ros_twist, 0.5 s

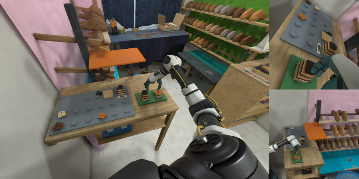R 463 -448 107, 0 -2 -100, 51 86 -2, 59, tips 15 10 125, 23 84 125, 6 84 125, -10 40 66, -21 39 60. Base. Head -31 44. Camera 61 -50 624, 62 -38 -69, -52 -85 0

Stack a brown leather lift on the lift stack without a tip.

twist: {linear: {x: 0.068, y: 0.221, z: -0.001}, angular: {x: 0.02, y: -0.01, z: -1.15}}
gripper: {position: 0.059}
thumb: {thumb_x: 0.000, thumb_y: 0.000, thumb_z: 0.000}
index: {index_x: 0.000, index_y: 0.000, index_z: 0.000}
middle: {middle_x: 0.000, middle_y: 0.000, middle_z: 0.000}
ring: {ring_x: 0.000, ring_y: 0.000, ring_z: 0.000}
little: {little_x: 0.000, little_y: 0.000, little_z: 0.000}
cmd_vel: {linear: {x: 0.000, y: 0.000}, angular: {z: 0.000}}
head: {pan: 0.00, tilt: 0.00}
